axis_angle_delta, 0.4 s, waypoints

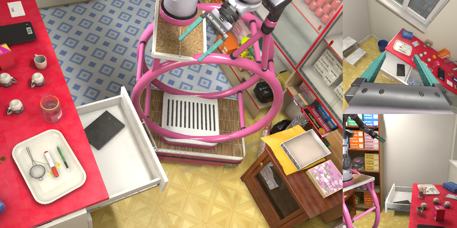R 227 444 659, 63 53 -56, 75 -61 26, 80. Camera 404 1219 1442, -13 -54 -83, -98 -3 17

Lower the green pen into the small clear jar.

position: 0.7 0.2 -0.7; rotation: 0.17 0.99 -0.02 1.1
